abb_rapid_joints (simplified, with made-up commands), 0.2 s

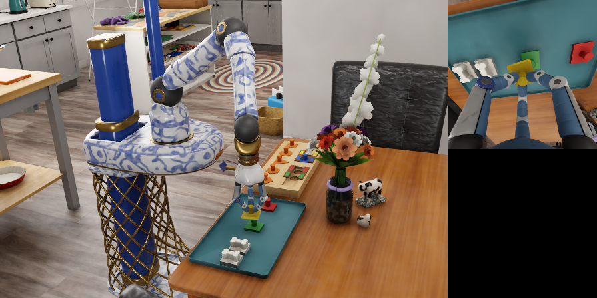R joints -2 47 -41 109 46 42 -118, 447 -222 831, 1 1 -100, 63 78 1, 13, tips 0 -15 146, 14 8 146, -12 7 146. Torso joints 533. Base. Camera 943 -1432 1604, -39 83 -41, 91 40 -6
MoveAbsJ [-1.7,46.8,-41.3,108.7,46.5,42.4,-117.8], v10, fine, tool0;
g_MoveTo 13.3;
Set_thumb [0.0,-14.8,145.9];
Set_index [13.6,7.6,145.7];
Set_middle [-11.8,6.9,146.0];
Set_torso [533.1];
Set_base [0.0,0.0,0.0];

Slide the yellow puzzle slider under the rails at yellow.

MoveAbsJ [-10.0,42.9,-40.5,113.7,44.0,40.4,-117.5], v400, fine, tool0;
g_MoveTo 0.0;
Set_thumb [0.0,-6.7,141.9];
Set_index [3.6,1.6,140.7];
Set_middle [-1.8,0.8,140.9];
Set_base [0.0,-0.1,0.0];
